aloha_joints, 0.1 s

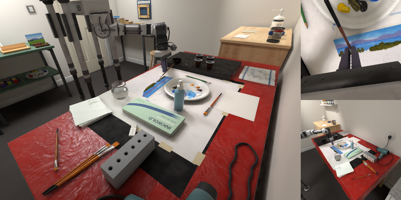R joints -57 85 83 105 99 92 128, 763 37 70, 15 -1 -99, 8 -100 2, 5. Torso joints 528. Base. Camera 1239 -641 417, -55 61 -56, 76 64 -4
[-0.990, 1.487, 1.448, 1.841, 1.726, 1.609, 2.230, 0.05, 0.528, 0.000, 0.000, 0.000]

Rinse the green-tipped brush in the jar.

[-0.986, 1.487, 1.452, 1.832, 1.729, 1.604, 2.235, 0.00, 0.528, 0.000, 0.000, 0.000]
